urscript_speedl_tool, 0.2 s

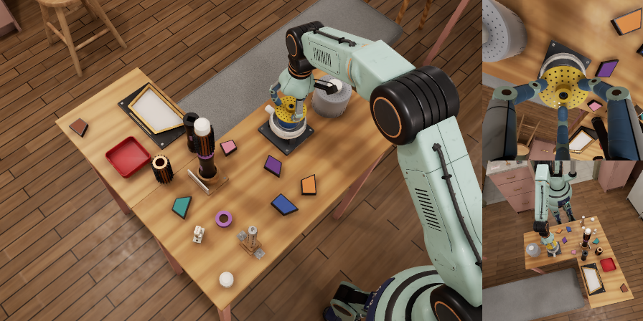R 155 947 657, -1 100 0, -77 -1 -63, 56, tips 0 -36 146, 31 18 146, -31 18 147. Base. Camera 1084, 1 89 46, 100 -2 0

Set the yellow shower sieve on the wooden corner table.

speedl(in_tool([-0.001, -0.001, 0.001, 0.01, 0.01, -0.04]), a=5)
rq_move(155)
set_thumb([0.000, 0.000, 0.000])
set_index([0.000, 0.000, 0.000])
set_middle([0.000, 0.000, 0.000])
set_base([0.000, 0.000, 0.00])
